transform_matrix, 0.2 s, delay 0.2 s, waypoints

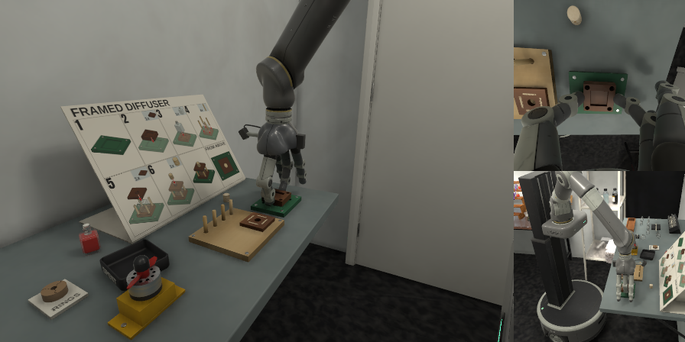R 596 -261 39, 6 -4 -100, 23 -97 5, 50, tips 0 -38 176, 30 102 173, 0 35 178, -30 102 173. Camera 179 242 306, 66 -68 -31, -73 -69 -2
matrix: 0.970 0.234 0.065 0.596 0.237 -0.971 -0.036 -0.261 0.054 0.050 -0.997 0.039; gripper: 0.050; thumb: 0.000 -0.038 0.176; index: 0.030 0.102 0.173; middle: 0.000 0.035 0.178; ring: -0.030 0.102 0.173

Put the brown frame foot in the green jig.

matrix: 0.971 0.234 0.051 0.593 0.236 -0.971 -0.029 -0.259 0.042 0.040 -0.998 0.035; gripper: 0.036; thumb: 0.000 -0.026 0.173; index: 0.030 0.102 0.174; middle: 0.000 0.016 0.173; ring: -0.030 0.102 0.174
